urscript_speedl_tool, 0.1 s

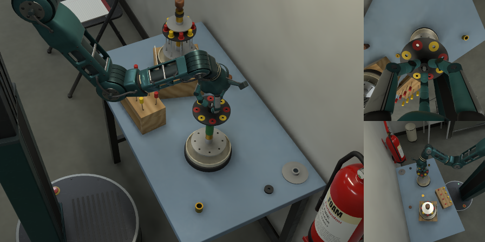R 111 1235 1036, 2 100 -1, -73 1 -68, 22, tips 0 -18 153, 16 9 152, -18 11 152. Base. Camera 1503, 1 79 62, 100 -1 0

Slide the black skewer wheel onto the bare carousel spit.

speedl(in_tool([0.001, 0.001, 0.047, 0.00, 0.00, 0.00]), a=5)
rq_move(243)
set_thumb([0.000, 0.000, 0.000])
set_index([0.000, 0.000, 0.000])
set_middle([0.000, 0.000, 0.000])
set_base([0.000, 0.000, 0.00])
